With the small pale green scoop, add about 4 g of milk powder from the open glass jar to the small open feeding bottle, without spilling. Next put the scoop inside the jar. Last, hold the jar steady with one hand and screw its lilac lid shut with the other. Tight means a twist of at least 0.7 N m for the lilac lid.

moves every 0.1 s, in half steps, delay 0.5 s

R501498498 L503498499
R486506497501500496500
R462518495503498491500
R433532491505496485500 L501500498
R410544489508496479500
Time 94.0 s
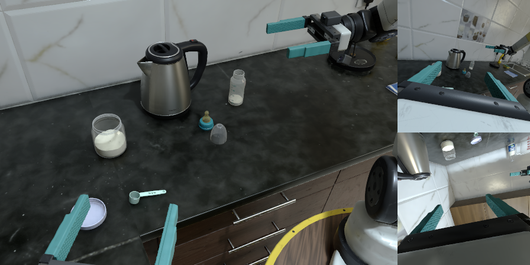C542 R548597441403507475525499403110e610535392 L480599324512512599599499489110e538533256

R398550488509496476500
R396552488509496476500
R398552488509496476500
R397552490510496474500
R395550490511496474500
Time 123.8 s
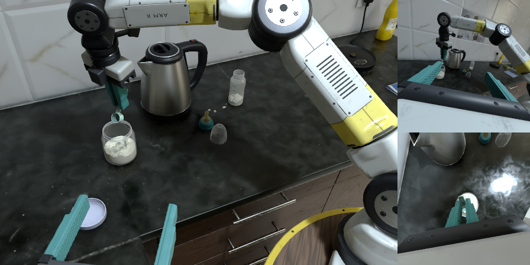C542 R454638424510598517582501443011e535572406 L480599324511512599599498489110e539533256

R501498498
R504500501
hold
hold
R502498501
hold
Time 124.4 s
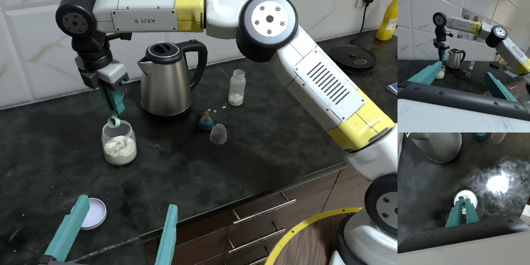C542 R454638424511598516582500442011e534574406 L480599324512512599599498489110e539533256

hold
R503508499
R501522496503500499500
R499538496
R498552493
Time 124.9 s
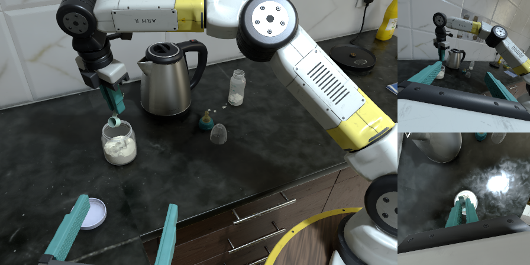C542 R454638424511598516582500442011e534574406 L480599324512512599599498489110e539533256

R498560493499500502500
R497560490497500503500
R497554490492500505500
R498544493488500510500
R498534495483500513500
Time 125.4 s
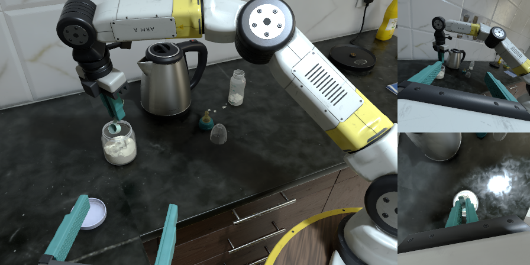C542 R453647423512598517582500442011e533576407 L480599324512512599599498489110e539533256

R501526498480500514500
R501520498480500514500
R503512499485500512500
R503504499491500507500
R504498501497500503510
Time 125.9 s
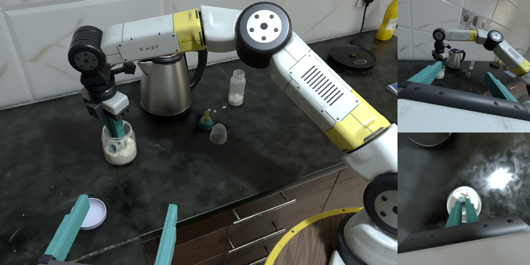C542 R452661421506600508581500442011e536581413 L480599324512512599599498489110e539533256

R504496501500500500507
hold
R503498499
hold
R503488499
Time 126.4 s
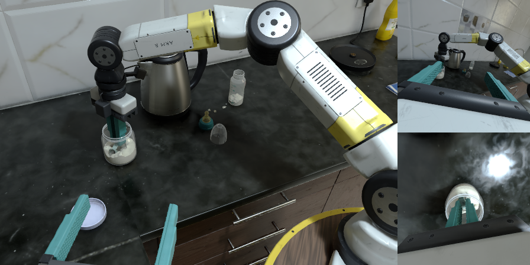C542 R452664422497600497581500442011e541583419 L480599324512512599599498489110e539533256

R503472499
R501452498
R501438498
R501430498
R501430498
